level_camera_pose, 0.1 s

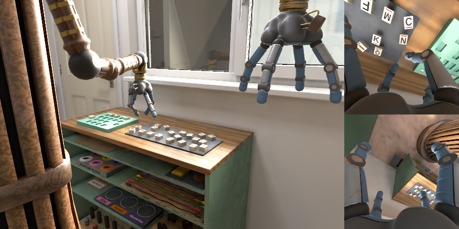R 274 99 577, 0 100 0, -69 0 73, 195, tips 0 -110 179, 109 0 179, 0 109 179, -109 0 179. L -171 328 1243, -1 100 0, -84 0 -55, 31, tips 0 25 179, 146 0 157, 0 -25 179, -143 0 160. Base. Camera 419, 0 26 96, 100 1 0
R568525394500600500431500573195t500500500i500500500m500500500r500500500 L457582561499600500416500445031t500500500i500500500m500500500r500500500 B500500500

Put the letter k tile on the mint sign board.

L462582556500600500403500476031r497500497
